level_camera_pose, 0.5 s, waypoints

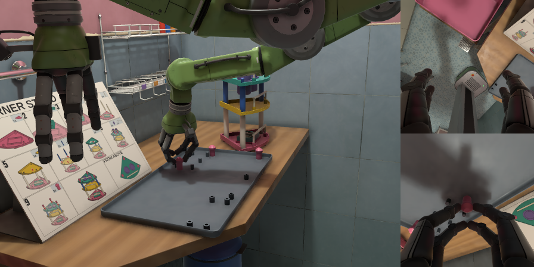R -81 357 1050, -12 96 26, -90 0 -43, 18, tips 19 -17 146, 18 17 146, -18 7 142, -18 -8 142. L -183 140 516, 0 100 0, -10 0 99, 126, tips 18 74 147, 18 -74 147, -18 -74 147, -18 74 147. Base. Camera 409, -1 27 96, 100 4 0
R480589513488596526410500457018t500500500i500500500m500500500r500500500 L454535379500600500490500599126t500500500i500500500m500500500r500500500 B500500500

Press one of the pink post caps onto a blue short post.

R480584513488596526409500457003t500508497i500489495m500498499r500501499
